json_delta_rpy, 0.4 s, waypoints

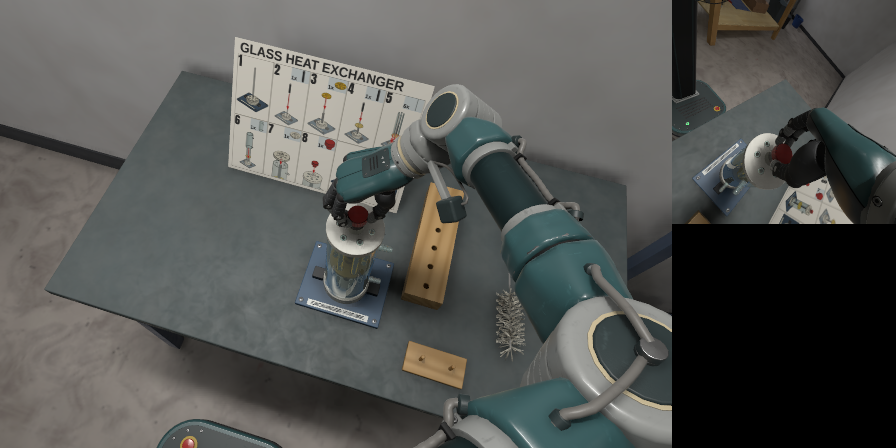R 530 -202 317, -1 -1 -100, -30 95 0, 23, tips 16 27 124, 24 64 125, 7 68 125, -9 40 59, -21 40 53. Base. Camera 205 -235 918, 45 9 -89, 28 -96 4

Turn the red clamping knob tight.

{"arm": {"position": {"x": 0.7, "y": 2.1, "z": 0.2}, "rotation": {"roll": 0.4, "pitch": -0.5, "yaw": -42.1}, "grip": 0.08, "thumb": {"thumb_x": 0.7, "thumb_y": 16.3, "thumb_z": -4.9}, "index": {"index_x": -1.6, "index_y": -8.6, "index_z": -3.0}, "middle": {"middle_x": -1.1, "middle_y": -11.0, "middle_z": -4.0}, "ring": {"ring_x": -0.8, "ring_y": 1.3, "ring_z": -2.0}, "little": {"little_x": -0.3, "little_y": 1.7, "little_z": -2.0}}}
